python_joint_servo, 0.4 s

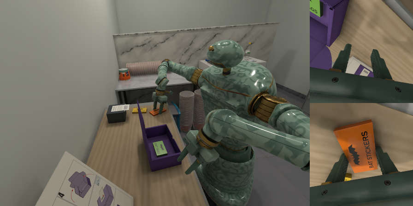R joints 138 74 -120 140 -124 88 -153, 446 -279 23, 24 5 -97, -23 97 0, 55. L joints 123 66 -91 123 -121 86 -138, 558 250 113, 46 -19 -87, -7 97 -25, 41. Torso joints 144. Base. Camera 768 559 567, -30 -83 -47, -92 38 -6
right.servo_j([2.413, 1.284, -2.102, 2.436, -2.159, 1.530, -2.666])
right.gripper.move(0.055)
left.servo_j([2.147, 1.156, -1.591, 2.152, -2.114, 1.495, -2.408])
left.gripper.move(0.041)
torso.move(0.144)
base.move(0.000, 0.000, 0.000)

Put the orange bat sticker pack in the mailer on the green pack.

right.servo_j([2.538, 1.290, -2.087, 2.439, -2.074, 1.622, -2.730])
right.gripper.move(0.053)
left.servo_j([2.147, 1.154, -1.591, 2.150, -2.114, 1.494, -2.408])
